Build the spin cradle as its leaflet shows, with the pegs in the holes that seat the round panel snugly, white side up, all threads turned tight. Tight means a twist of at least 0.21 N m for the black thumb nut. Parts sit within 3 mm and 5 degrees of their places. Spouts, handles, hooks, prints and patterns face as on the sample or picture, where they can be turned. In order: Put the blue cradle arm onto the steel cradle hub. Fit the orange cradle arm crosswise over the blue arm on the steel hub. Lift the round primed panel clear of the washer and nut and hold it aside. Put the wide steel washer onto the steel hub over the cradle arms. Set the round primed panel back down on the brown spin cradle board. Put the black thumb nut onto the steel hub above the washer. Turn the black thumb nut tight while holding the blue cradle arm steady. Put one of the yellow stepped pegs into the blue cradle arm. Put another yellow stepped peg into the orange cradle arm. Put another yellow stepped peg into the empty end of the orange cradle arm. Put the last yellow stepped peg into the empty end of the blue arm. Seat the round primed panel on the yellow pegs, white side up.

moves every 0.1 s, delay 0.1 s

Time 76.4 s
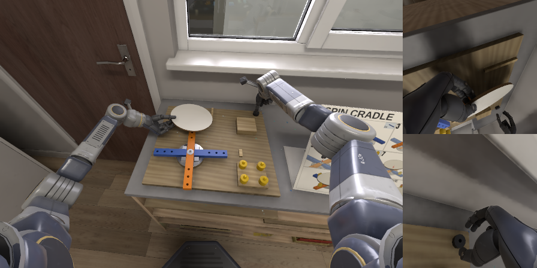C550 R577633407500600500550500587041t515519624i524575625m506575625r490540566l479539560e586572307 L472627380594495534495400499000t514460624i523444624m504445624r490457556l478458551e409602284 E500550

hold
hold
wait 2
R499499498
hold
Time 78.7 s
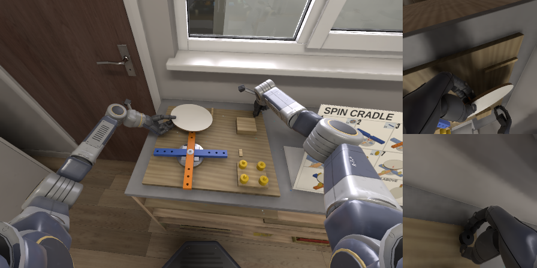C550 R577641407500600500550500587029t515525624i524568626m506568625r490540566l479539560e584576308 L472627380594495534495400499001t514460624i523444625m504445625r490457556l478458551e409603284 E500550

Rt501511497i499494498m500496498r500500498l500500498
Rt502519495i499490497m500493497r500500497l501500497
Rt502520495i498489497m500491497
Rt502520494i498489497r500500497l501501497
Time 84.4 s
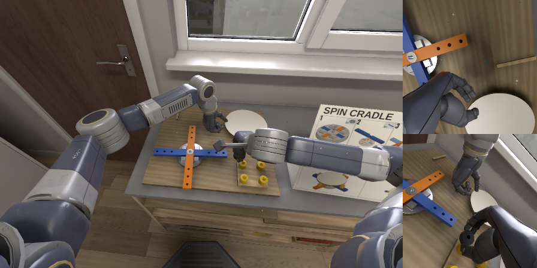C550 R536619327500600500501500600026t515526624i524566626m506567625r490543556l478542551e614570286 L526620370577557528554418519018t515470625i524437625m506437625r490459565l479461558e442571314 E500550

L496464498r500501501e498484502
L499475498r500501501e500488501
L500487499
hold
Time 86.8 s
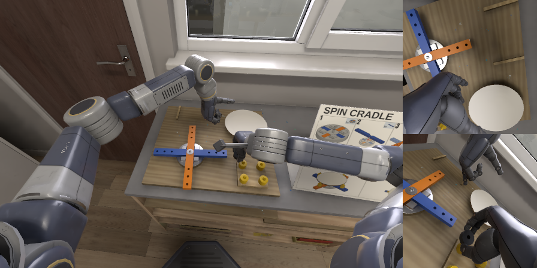C550 R536619327500600500501500600026t515526624i524566626m506567625r490543556l478542551e614570286 L525608370577558528554418520071t515512623i515395624m506458576r490460566l479461560e441566315 E500550

L493501496504504500500t500483502i500511502
L486503494507507501500t500484501i500514501
L479505492510509502500t500487500i500513500
L476506490513511502500t500488500i500511500
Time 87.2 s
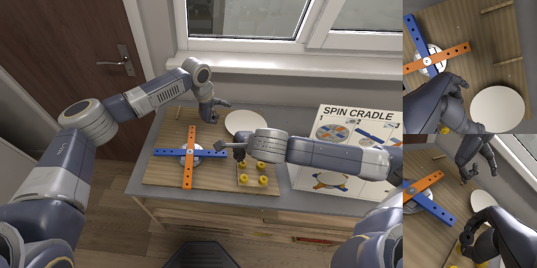C550 R536619327500600500501500600026t515526624i524566625m507567625r490543556l478542551e614570286 L522609369578557526556418512052t515498625i515405626m506457574r490460566l479461560e436567314 E500550

L475506489513513502500t500488500i500512500
L475506489513513502500t500494500i500511500e468506487
L475506489513513503500t500497500i500505500e468504485
L476506489513513503500t500502500e469506483
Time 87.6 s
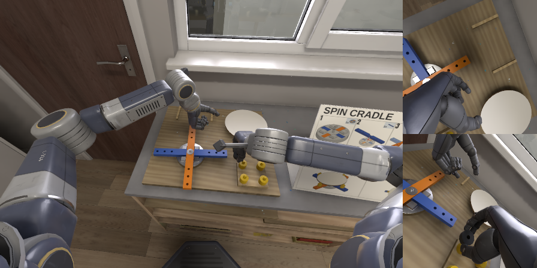C550 R536619327500600500501500600026t515526624i524566625m507567625r490543556l478542551e614570286 L512612365581554523558420485031t515485624i515421625m506457574r490460566l479461560e421570309 E500550

L476506489513512502500t500493499i500508499m500500499r500500499l500500499e470508481
L475507489513512502500t500498500i500502500m500500499r499500500l501500500e471508479
L475507490513513502500t501491499i501510499m500500499r500500499l500500499
R497500499500499500500 L476506490513513502500t500501500i500498500m500500501r500500501l500500501
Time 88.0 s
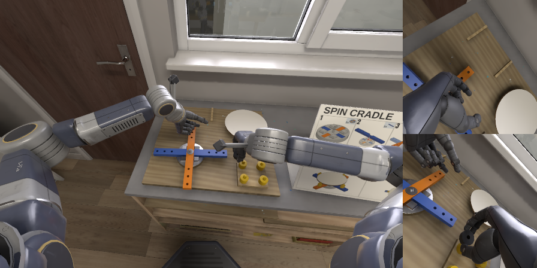C550 R536619327500600500501500600026t515526624i524566625m507567625r490543556l478542551e614570286 L501615360583553518555428459025t515481624i515426625m506457574r490460566l479461559e407573300 E500550

R488501502500496500500 L476506489513512503500t500502500m500500501
R478503506500492500500 L476506490514512503500e475506472
R467504510500489500500 L475507490513513502500e477506470
R460505512501487500500 L475506490513513502500e479505469
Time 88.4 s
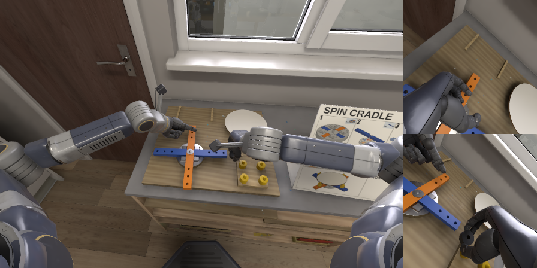C550 R529620329501600500492500600026t515526624i524566625m507567625r490543556l478542551e608571293 L489618355584554512546443432026t515482624i515425625m506457574r490460566l478461560e393578285 E500550

R457505512501486500500 L476506490513512502500e481502470
R456505512500485501500t502511497m499495498 L476506489513512503500
R456505512500485501500t502512497i499494498e472501520 L476506489513513503500
R458506512500485500500t502514497i499493498m499494498e472500518 L477506489513513502500
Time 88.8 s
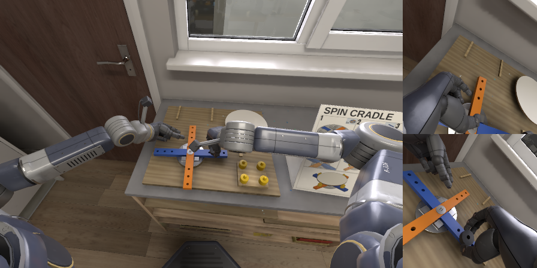C550 R513622334500600500473500596025t515526624i524566625m507567625r490543556l478542551e599572301 L480621352584555507535458416027t515482624i515425625m506457574r490460566l478461560e387578274 E500550

R462506511500487500500t501515496i499492498m500493498e473501515 L476506489513513502500
R467507509501489501500t502518495i498491498m500492497e477502511 L476507489513513503500
R478508507501492501500 L477507490514512503500e495511472
R488508503500495501500t502516495 L478506491513512503500e503538464
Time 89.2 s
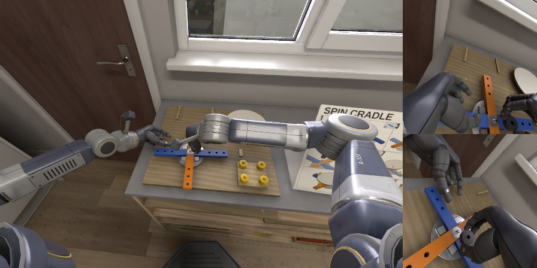C550 R496625340501600500454500589025t515527624i524566625m506567625r490543556l478542551e587572308 L469625347583556502518476405027t515482624i515425625m506457574r490460566l478461560e381575262 E500550

R496504500t501513497i499493498m500494498 L479506490512512503500
R500500499t501510498i500494499m500495499 L482507490512512502500
L487508493509509502500
L493508495506506502500
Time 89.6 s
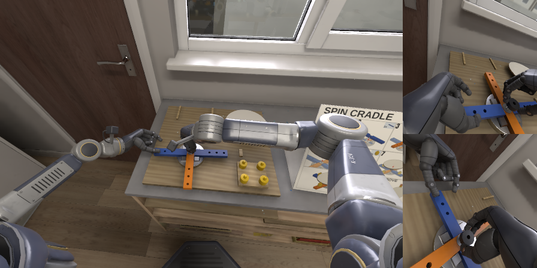C550 R492628341500600500450500587025t515526624i524566626m506567625r490543556l478542551e584573309 L460628343581559499502495400027t515482624i515425625m506457574r490460566l478461560e384591247 E500550

Rt501510498i499495498m500496498 L497505497
Rt500508498
Ri499496499m500497499 L501500499
hold
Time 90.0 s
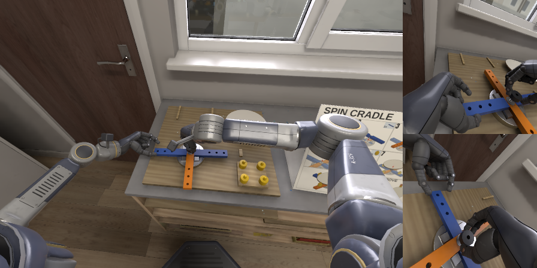C550 R492628341500600500450500587026t515526624i524566625m507567625r490543556l478542551e584573309 L457630342580560498497500400027t515482624i515425625m506457574r490460566l478461560e387596244 E500550

Rt501512497i499495499m500495498
Ri499494498
L502499499
R502499500 L503499499
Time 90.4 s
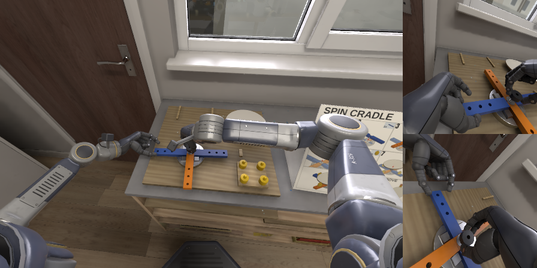C550 R492628341500600500450500587025t515526624i524566625m507567624r490543556l478542551e584573309 L457630342580560497497500400027t515482624i515425625m506457574r490460566l478461560e387596244 E500550

Rt502513497m499494498
Rt502514497i499493499
hold
hold
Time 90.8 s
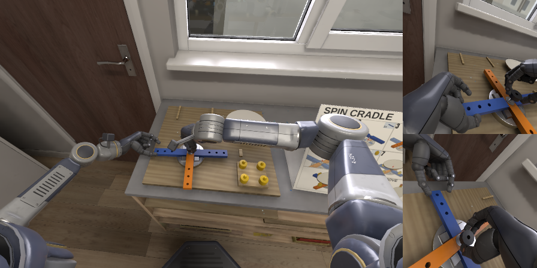C550 R492628341500600500450500587025t515526624i524566625m506567624r490543556l478542551e585573308 L458630342580560497497500400027t515482624i515425625m506457574r490460566l478461560e387596245 E500550

Rt501512497i499493498 L500504499
Rt501511497i499494498m500495498 L500509499
Rt501509498 L501512499
Ri499495499m500496499 L501512499
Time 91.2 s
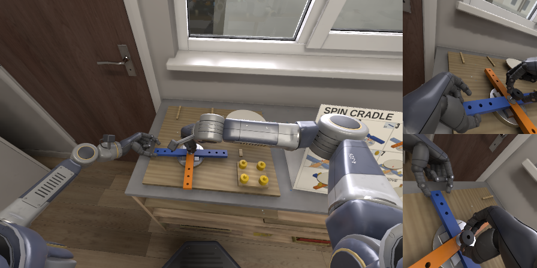C550 R492627341500600500450500587025t515526624i524566626m506567624r490543556l478542551e585573309 L458632342580560497497500400027t515482624i515425625m506457574r490460566l478461560e388597244 E500550

L501510499e503505501
Rt501511498 L501507499e502502501
Ri499494498m500495498 L501503499e501501502
Rt501510497
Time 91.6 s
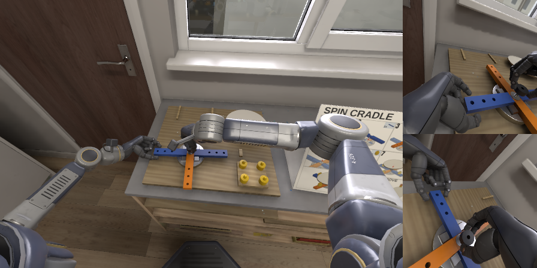C550 R492628341500600500450500587025t515526624i524566626m506567625r490543556l478542551e585573308 L458637342580560497497500400027t515482624i515425625m506457574r490460566l478461560e389600244 E500550

Rt501509498m500496499
Ri499495499 Lt500492500i500508500
Rt501511498i499494499m500495499 Lt500488500i500511500
Rt501513497 Lt500488500i500511500
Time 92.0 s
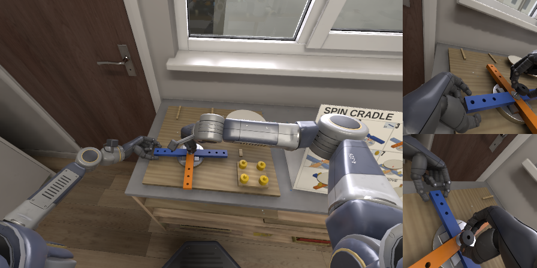C550 R492627341500600500450500587026t515526624i523566625m506567625r490543556l478542551e585573308 L458637342580560497497500400021t515479624i515428625m506457574r490460566l478461560e389600244 E500550

Rt501512497m500495498 Lt500497500i500502500r500500499l500500499
Rt500511497 Lt501491497i501509497m500500498r500500498l501500498
Rt500509498i500495499 Lt502484495i503517495m500500497r500500497l501500497
Rm500496499 Lt502481494i503519494m500500497r500500497
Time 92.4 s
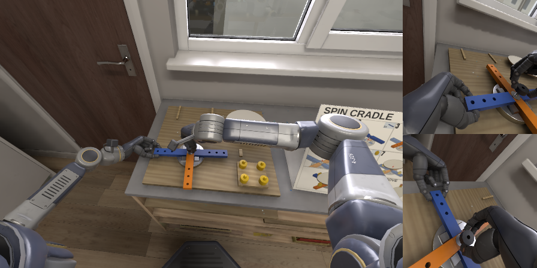C550 R492627341500600500450500587025t515526624i523566626m506567625r490543556l478542551e585573309 L458637342580560497497500400014t515474624i515432625m506457574r490460566l479461559e389600244 E500550

Lt502480494i503520494m500500497r500500497l501500497
Rt501508498 Lt501480494m500500497r500500497
Lm500500497r500500497l501500498
Lm500500497r500500497l500500498
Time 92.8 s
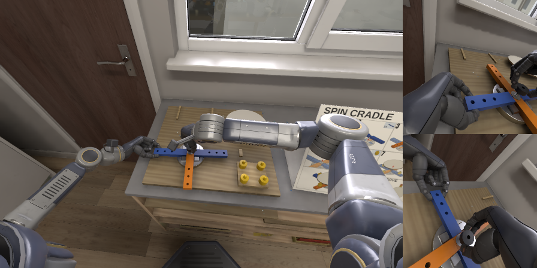C550 R492627341500600500450500587025t514526624i524566626m506567625r490543556l478542551e585573308 L458637342580560497497500400013t516473624i516434625m506456570r490460562l479461556e389600244 E500550

R501501499i499496499
R501502498 Lm500500497r500499497l500500498
R501503498
R501504499 Lt502480494m500500497l500499498
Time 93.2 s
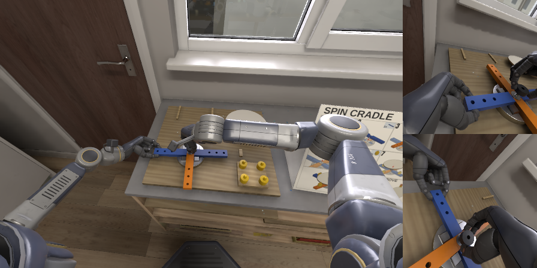C550 R492628341500600500450500587026t515526624i524566626m506567625r490543556l478542551e585573308 L458637342580560497497500400013t515473624i516434625m506456566r491460558l479461553e389600244 E500550

R501504499t501509498i499495498
R501504499 Lm500499498r499499499
R501504499
R501503499t502511498i499494499m500495498 Lm500499499r499499499l500499499
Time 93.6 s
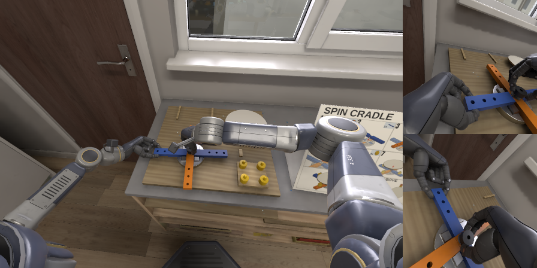C550 R492630341500600500450500587026t515526624i524566625m506567625r490543556l478542551e585574308 L458637342580560497497500400013t516473624i516434625m506456563r490459557l479460552e389600244 E500550

R501502499t502513497m500494498
Ri499493499
Rt501513497i499492498 Lr500498499l500499500
Rt501512497i499493498
Rt501511497i499494498m500495498
R501500499500511500500t500506499i499497499m500497499
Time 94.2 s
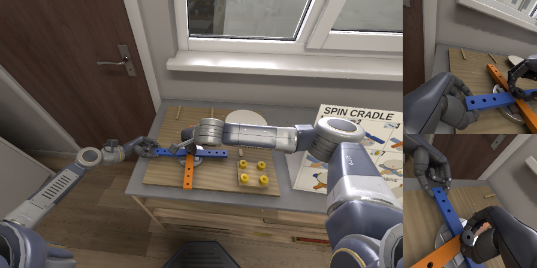C550 R492631341500600500450500587025t515526624i524566626m506567625r490543556l478542551e585575308 L458637342580560497497500400013t516473624i516434625m506455563r490457556l478458551e389600244 E500550

R501500499500532500500t500501500i500500501m500500501e474506508
R501500499500546500500t500501500i500499500m500499500
R501499499500550499500t500501500i500499500m500499500e452509509
R501499499500550499500t501499500i500501500m500501500
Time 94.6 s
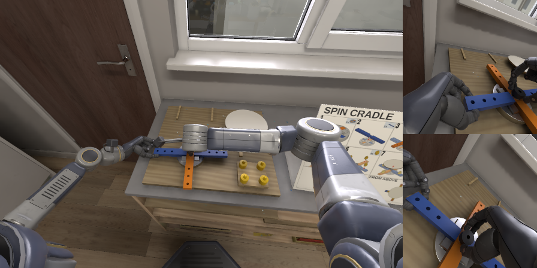C550 R493631341499600499499500600027t515525624i524567626m506567625r490543556l478542551e575578311 L458637342580560497497500400013t516473624i516434625m506455563r490457556l478458551e389600244 E500550

R500500499501550500500t501498500i500503500m500503500e449509502
R501500498501527500500t501496500i500505500m500505500
R501499498500485499500t501496499m500503499
R502499500500456500500t500498500i500503500m500502500r500498504l500499503e541491499
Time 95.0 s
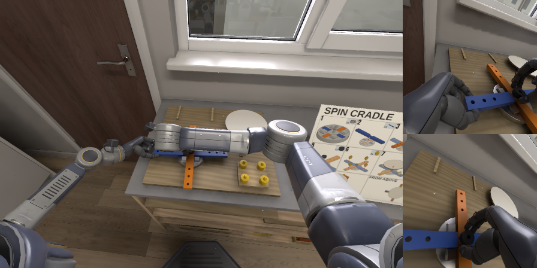C550 R493631341500600500546500589034t515522625i524571626m506571625r490543556l478542551e558581312 L458637342580560497497500400013t516473624i516434625m506455563r490457556l478458551e390600244 E500550

R502500499500447500500
R502500498500446500500i500500499r500498507l501498506e550488492
R500499498500446500500
R500499499500450501500l500500503e538484490
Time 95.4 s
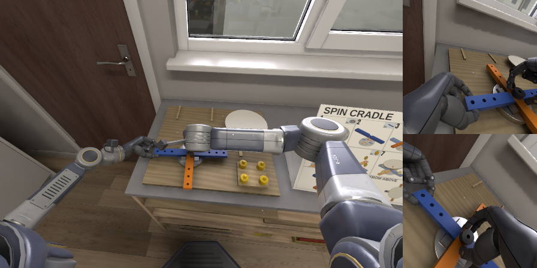C550 R493632341501600500470500595036t515521625i524572625m506572625r490541562l479540556e577577310 L458637342580560497497500400013t516473624i516434625m506455563r490457556l478458551e389600244 E500550

R500499499499456501500r500500502l500500502e526479494
R501498499499461501500r500500502l500500502
R501498499500463501500l501499502
R501499500500465501500r500500502
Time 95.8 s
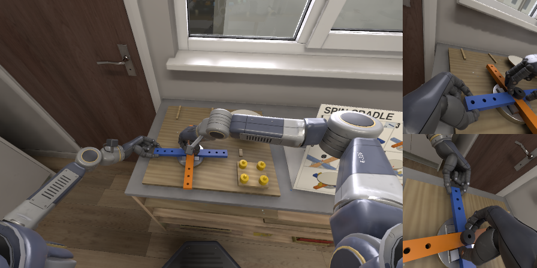C550 R493631340502600500414501551036t515521625i524572625m506572625r490541565l479539559e590569307 L458637342580560497497500400013t516473624i516434625m506455563r490457556l478458551e389600244 E500550

R500499501500466501500
R500499500500464501500e491515501
R500498499500462501500e483522502
R500499498500460501500e474526504
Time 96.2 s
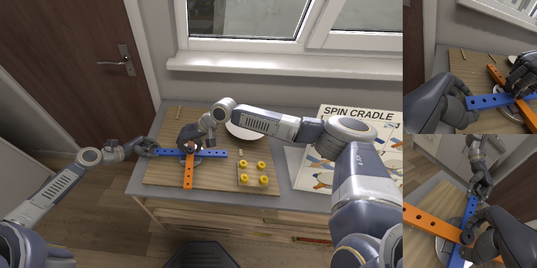C550 R493631341501600500400501507036t515521625i524572625m506572625r490540566l479539559e588573307 L458637342580560497497500400013t516473624i516434625m506455563r490457556l478458551e389600244 E500550

R501500498500455500500
R501500499501450500500t500503500i500499500m500497500
R500499499501447500500t500506500i500496500m500495500
R500500498500446500500e438482513
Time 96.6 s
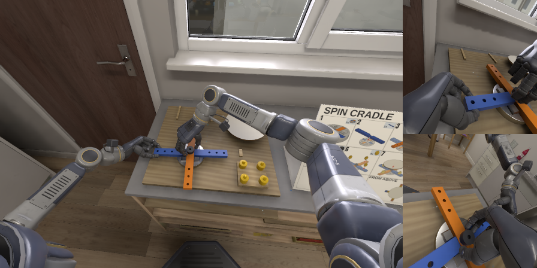C550 R493632341500600500419500441034t515522625i524571625m506570625r490540566l479539559e574579310 L458637342580560497497500400013t516473624i516434625m506455563r490457556l478458551e389600244 E500550

R501499499500446500500i500496500
R501498499501449500500t500504499i499500500m500499499
R501499498501483499500t500512497i499497499m500495498r500500497l500500498
R501499499501526499500t500520494i499494498m500492497l500500497e530506501
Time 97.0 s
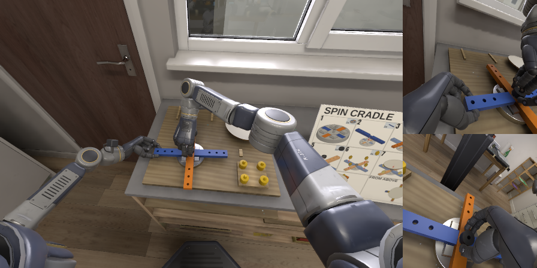C550 R492631340499600500479500402028t517524625i524568625m506567625r490540566l479539559e547572313 L458637342580560497497500400013t516473624i516434625m506455563r490457556l478458551e389600244 E500550

R503500499500548500500t501521493i499493498l501500497
R503499498500553500500t502520494m500493497r500500497l501501497e562516492
R502499498500555499500t503520494i499492498m500491497
R501499498501555500500r500500497l500500498e555510484
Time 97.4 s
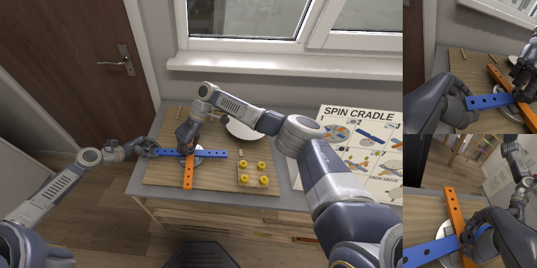C550 R492632341500600500422500438025t514527624i523567624m506566624r490540562l479540556e566577312 L458637342580560497497500400013t516473624i516434625m506455563r490457556l478458551e389600243 E500550

R501499498501551500500r500500497l500500498
R502499497500546501500e534497488
R501499498500543501500t504518495i499493498r499501497l500501498
R501499497501540500500e518492494
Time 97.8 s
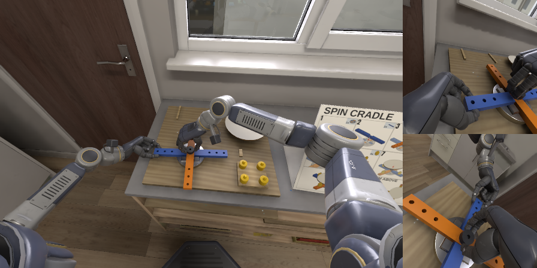C550 R492632341500600500400500507024t515527624i523567625m506566625r491540559l479540553e585579306 L458637342580560497497500400013t516473624i516434625m506455563r490457556l478458551e389600244 E500550

R501499497501538500500t503517496i499494499m499492498l500501498
R501500497500538500500t503516496r500501498
R501500497500538500500t502515496l500501499
R500500497501539500500t502513497m500493498r500501499
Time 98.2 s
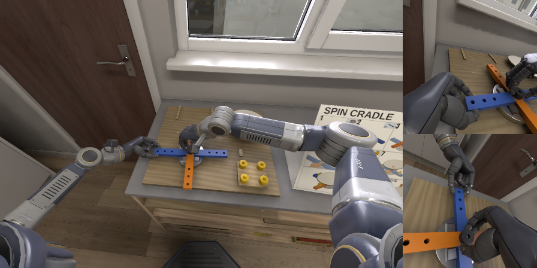C550 R493632341501600499425501566025t516527624i523568625m505566625r490542556l478541551e589577305 L458637342580560497497500400013t516473624i516434625m506455563r490457556l478458551e389600244 E500550

R500500498501543500500t501511497i500494499m500495498r500502499
R500500498501549501500t501510498i500495499
R500499498501553501500t501509498i500496499e457513510
R499499498501554500500t501508498m500496499 Lt503480494
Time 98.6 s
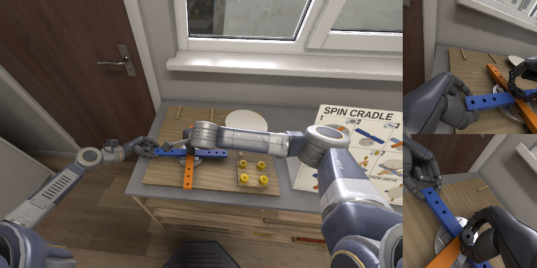C550 R493632341500600499486501599025t516526624i524568625m505566625r490543556l478542551e576583309 L458637342580560497497500400013t516473624i516434625m506455563r490457556l478458551e389600244 E500550

R499499499501554499500t500504499i500498499m500498499e445508507
R500499499501554500500t500501500i500501500m500501500
R500499498501540500500t500499500i500502500m500502500
R500499498501518500500t501498500i500503500m500503500
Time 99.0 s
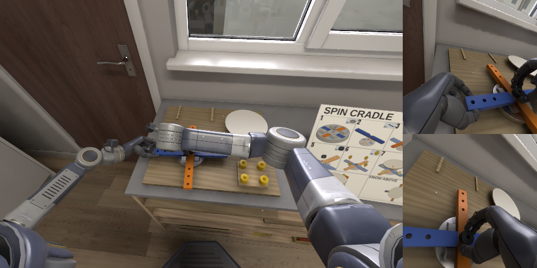C550 R493632341500600499552501585027t515525625i524568625m505567625r490543556l478542551e558586310 L458637342580560497497500400013t516473624i516434625m506455563r490457556l478458551e389600244 E500550

R501499499501504500500t501497500i500504500m500503500 L501499499
hold
Rt500498500i500501500m500502500r500498502l500499501
Rt499498500r500499503l501497503
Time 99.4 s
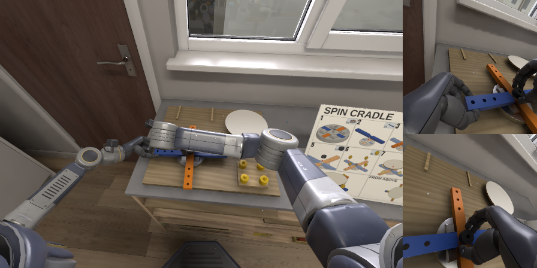C550 R493632341500600500559500581034t516523625i524572625m506570625r490543556l478542551e554587310 L458637342580560497497500400013t516473624i516434625m506455563r490457556l478458551e389600244 E500550

Rt499499500m501501501r500498507l500498505
R500499500i500500501r500500505
Rr500499502l500500502
Rm500501500r500500502l501500502
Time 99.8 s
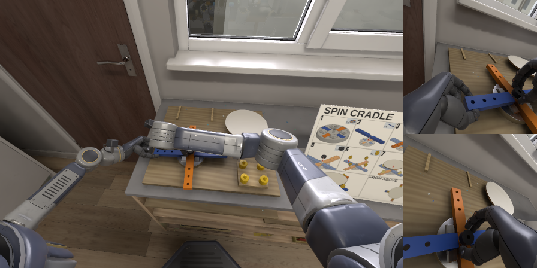C550 R492631341500600500559500581036t515521625i524572626m506572626r490541563l479539557e554587310 L458637342580560497497500400013t516473624i516434625m506455563r490457556l478458551e389600244 E500550

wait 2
R501500500500478500500r500500502l500500502e522493503
R501500500500455500500
R503500499500447500500l500500502e553491498
R502499498500446501500r500499501
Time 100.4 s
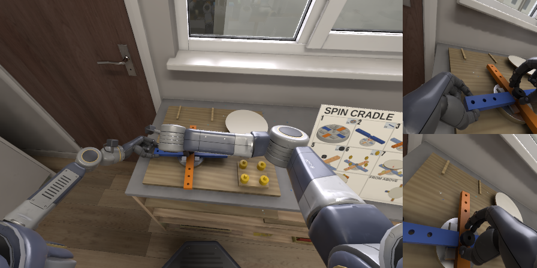C550 R492632341501600500520500598036t515521625i524572626m506573626r490541565l479539559e569583310 L458637342580560497497500400013t516473624i516434625m506455563r490457556l478458551e389600244 E500550

R501499498500446501500e550490490
R501499499500447500500r500499501
R501499499500453500500e532480493
R501499499500459501500
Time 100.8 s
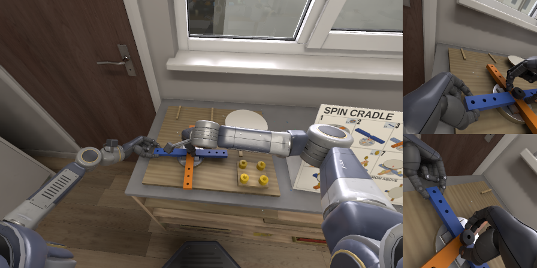C550 R492632341501600500443501582036t515521625i524572626m506573626r490540566l479539560e586577306 L458637342580560497497500400013t516473624i516434625m506455563r490457556l478458551e389600244 E500550

R501499500500462501500
R501499500500463501500
R500498500500464501500
R500498500500464501500
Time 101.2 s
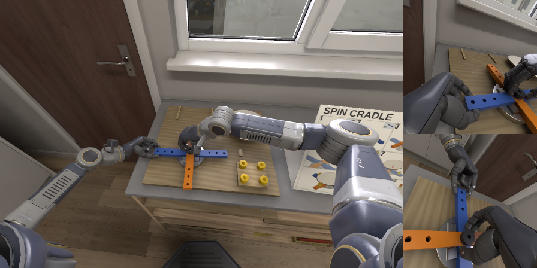C550 R493632341501600500410501544036t515521625i524572626m506573626r490540566l479539560e590575306 L458638342580560497497500400013t516473624i516434625m506455563r490457556l478458551e389600244 E500550

R500499499500461500500
R500500498500459500500e477507508
R500500498500456500500
R501499499500450500500t500501500i500498500m500499500
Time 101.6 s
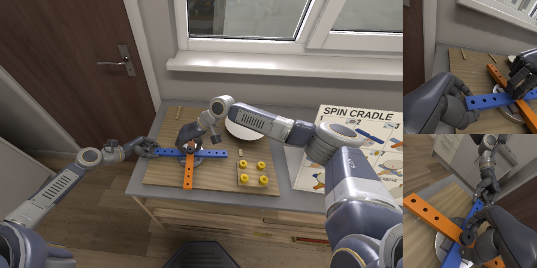C550 R492632341501600500401501488036t515521625i524572626m506573626r490540566l479539560e584578307 L458638342580560497497500400013t516473624i516434625m506455563r490457556l478458551e389600244 E500550

R501499499500447500500t500506500i500494500m500494500e446491516
R500499499500447500500
R500499499500446500500t500504499i500497499m500498499
R501499499500446500500t500510497i499495498m500496498r500501498l500500498e430483499
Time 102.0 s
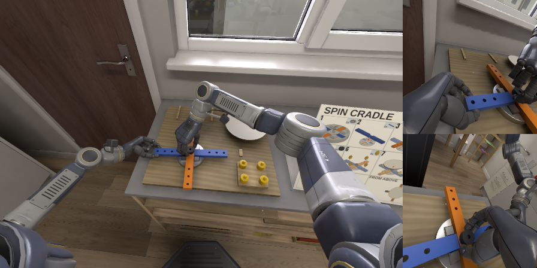C550 R492632341500600500446500416028t516525625i524568626m506568626r490540566l479539560e555574314 L458637342580560497497500400013t516473624i516434625m506455563r490457556l478458551e389600244 E500550

R501499498500475500500t499502500i500499500m500498500r499500500l501500500
R501499499501518499500t499505500i500497500m500497500
R503500499501545499500t500512497i499493499m500495499r500500498l500500499e556512500
R504500499501553500500t502519494i498490497m500493497l500500497
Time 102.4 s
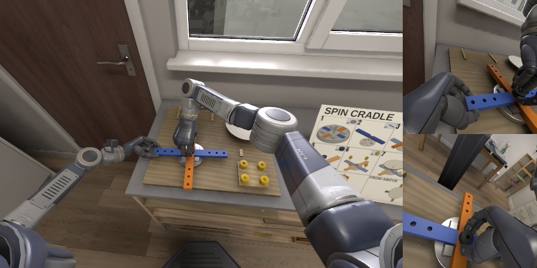C550 R493632341500600500456500410026t515526625i524567626m506566625r490540566l479539559e559574314 L458637342580560497497500400013t516473624i516434625m506455563r490457556l478458551e390600244 E500550

R503500499500554500500t503513497i499493498m500495498r500500497e561513489
R502499499500554500500t503508498i499495498m500497498r500500497l501501497
R501499499501551500500t503506499i499496499m500498499r500500497e546504485
R501499499501547501500t503504499l501501498e536495488
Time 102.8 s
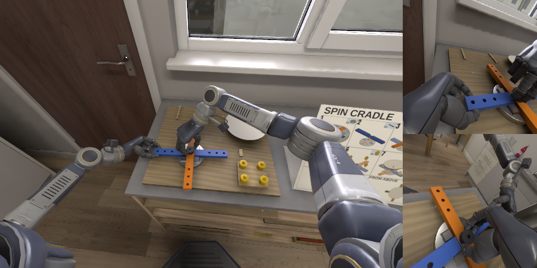C550 R492632341501600500405501470025t514527624i524567625m506566625r490540562l479540556e582578308 L458637342580560497497500400013t516473624i516434625m506455563r490457556l478458551e389600244 E500550

R501499499501544501500t502505499r500501497l500500498
R501500498500540500500t502507498i499495499l500500498e517494494
R501500498500538500500t502508498m500497499r500501498e508507494
R501500499500538500500t502509498i499494499r500501498l500501498
